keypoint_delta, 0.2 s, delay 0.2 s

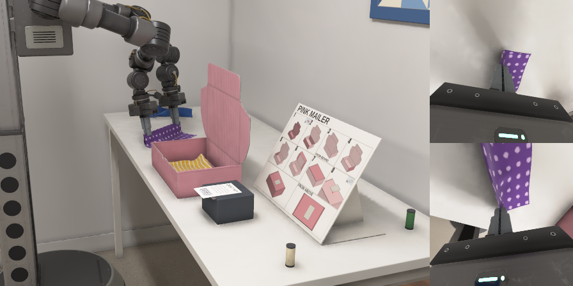R -261 578 2045, 17 98 -10, 85 -19 -49, 2. L -162 578 2216, 16 98 -10, 85 -19 -49, 2. Base. Camera 1412, 0 29 96, 100 -1 0

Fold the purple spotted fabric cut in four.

R472521516507500495514495491 L471521517517494490510499494 B500500500
